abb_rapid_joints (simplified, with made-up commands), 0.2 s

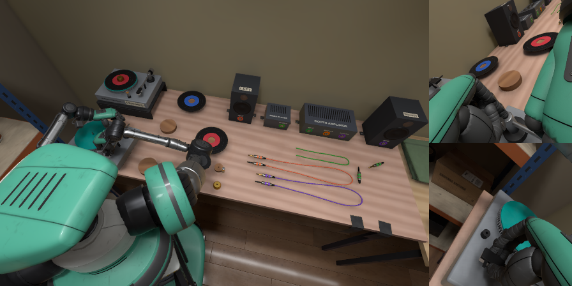R joints 49 34 -50 116 47 -73 15, 462 -8 97, 5 4 -100, 69 73 6, 12, tips 19 31 124, 26 58 126, 5 57 125, -10 43 56, -22 41 51. L joints 76 6 -64 46 109 -70 -53, 555 -93 114, -21 -28 -94, -12 96 -26, 0, tips 21 -44 80, 17 -51 125, 6 -44 75, -10 -40 66, -22 -39 60. Torso joints 277. Base. Camera -192 -221 913, 49 -25 -84, -44 -90 1
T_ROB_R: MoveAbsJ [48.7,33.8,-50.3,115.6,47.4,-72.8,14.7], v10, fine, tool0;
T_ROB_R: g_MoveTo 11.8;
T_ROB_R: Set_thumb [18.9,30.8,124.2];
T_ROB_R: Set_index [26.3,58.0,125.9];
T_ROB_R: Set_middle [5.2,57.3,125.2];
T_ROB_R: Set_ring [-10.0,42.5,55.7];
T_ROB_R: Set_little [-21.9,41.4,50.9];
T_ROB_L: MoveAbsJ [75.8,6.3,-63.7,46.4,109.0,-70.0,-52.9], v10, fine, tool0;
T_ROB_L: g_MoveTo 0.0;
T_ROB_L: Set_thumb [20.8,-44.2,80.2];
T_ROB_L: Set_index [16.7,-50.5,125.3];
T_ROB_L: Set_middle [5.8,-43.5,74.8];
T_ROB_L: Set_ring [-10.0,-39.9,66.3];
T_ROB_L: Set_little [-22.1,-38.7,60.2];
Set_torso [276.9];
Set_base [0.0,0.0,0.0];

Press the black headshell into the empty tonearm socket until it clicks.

T_ROB_R: MoveAbsJ [48.8,34.1,-49.9,114.8,47.5,-72.6,14.0], v30, fine, tool0;
T_ROB_R: g_MoveTo 0.5;
T_ROB_R: Set_thumb [18.4,63.9,109.2];
T_ROB_R: Set_index [20.2,41.0,119.2];
T_ROB_R: Set_middle [5.0,41.7,117.1];
T_ROB_R: Set_ring [-10.5,42.1,55.7];
T_ROB_R: Set_little [-21.5,41.5,50.8];
T_ROB_L: MoveAbsJ [75.6,5.4,-64.1,44.7,108.8,-70.3,-53.6], v40, fine, tool0;
T_ROB_L: Set_thumb [20.7,-44.3,80.1];
T_ROB_L: Set_index [17.2,-47.8,124.6];
T_ROB_L: Set_middle [5.8,-43.3,75.0];
T_ROB_L: Set_ring [-9.9,-39.9,66.2];
T_ROB_L: Set_little [-22.0,-38.7,60.1];
Set_base [0.1,-0.1,0.0];
